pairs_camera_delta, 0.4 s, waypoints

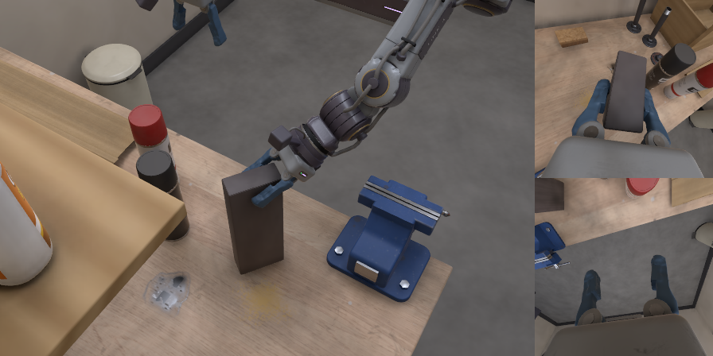R -116 -252 888, 3 62 78, -84 -41 35, 72. L -17 13 827, -75 59 29, -35 -73 59, 38. Camera 892, -3 -62 -78

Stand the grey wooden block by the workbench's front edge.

R: position x=+0 y=+0 z=+0 | L: position x=-1 y=-17 z=-22 rotation rx=-0.2 ry=-0.2 rz=+0.2 grip=-38
